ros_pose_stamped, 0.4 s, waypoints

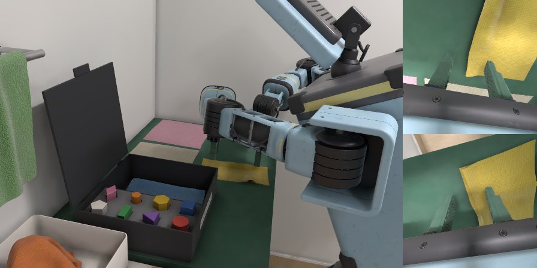R 372 -183 40, 1 0 -100, -30 95 0, 48. L 526 -133 40, 1 1 -100, -31 95 0, 48. Base. Camera -6 925 629, 45 -80 -40, -86 -51 6
right_pose: {position: {x: 0.3718, y: -0.1828, z: 0.0404}, orientation: {x: -0.154, y: 0.988, z: 0.002, w: 0.004}}
right_gripper: {position: 0.0476}
left_pose: {position: {x: 0.5257, y: -0.1329, z: 0.0398}, orientation: {x: -0.157, y: 0.988, z: 0.003, w: 0.004}}
left_gripper: {position: 0.0484}
base: {forward: 0.0000, left: 0.0000, turn_left: 0.000}

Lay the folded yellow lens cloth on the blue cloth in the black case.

right_pose: {position: {x: 0.3742, y: -0.1775, z: 0.0230}, orientation: {x: -0.174, y: 0.985, z: 0.002, w: 0.004}}
right_gripper: {position: 0.0396}
left_pose: {position: {x: 0.5265, y: -0.1212, z: 0.0231}, orientation: {x: -0.175, y: 0.985, z: 0.000, w: -0.001}}
left_gripper: {position: 0.0404}
